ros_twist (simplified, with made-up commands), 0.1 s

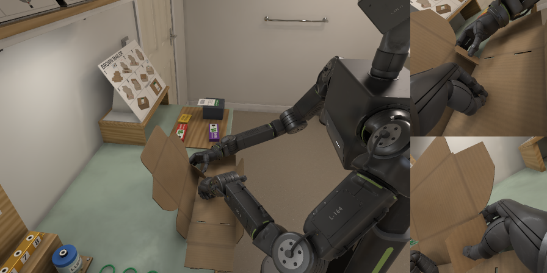R 554 -99 899, 19 95 -23, 98 -18 5, 49, tips 13 8 104, 18 69 106, 3 70 105, -11 70 102, -23 71 92. L 476 -9 863, -3 -15 -99, -72 69 -9, 0, tips 12 -34 101, 19 -41 105, 3 -38 102, -10 -40 101, -23 -44 91. Base. Camera 405 684 1599, 11 -82 -56, -99 -13 -1

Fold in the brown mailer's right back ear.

right_twist: {linear: {x: -0.014, y: 0.016, z: 0.000}, angular: {x: 0.00, y: 0.00, z: 0.00}}
right_gripper: {position: 0.029}
right_thumb: {thumb_x: 0.001, thumb_y: 0.027, thumb_z: -0.006}
right_index: {index_x: 0.000, index_y: -0.034, index_z: 0.000}
right_middle: {middle_x: 0.000, middle_y: -0.045, middle_z: 0.000}
right_ring: {ring_x: 0.000, ring_y: -0.046, ring_z: 0.000}
right_little: {little_x: 0.000, little_y: -0.046, little_z: 0.000}
left_twist: {linear: {x: 0.000, y: 0.000, z: 0.000}, angular: {x: 0.00, y: 0.00, z: 0.00}}
left_gripper: {position: 0.000}
left_thumb: {thumb_x: 0.000, thumb_y: 0.000, thumb_z: 0.000}
left_index: {index_x: 0.000, index_y: 0.000, index_z: 0.000}
left_middle: {middle_x: 0.000, middle_y: 0.000, middle_z: 0.000}
left_ring: {ring_x: 0.000, ring_y: 0.000, ring_z: 0.000}
left_little: {little_x: 0.000, little_y: 0.000, little_z: 0.000}
cmd_vel: {linear: {x: 0.000, y: 0.000}, angular: {z: 0.00}}
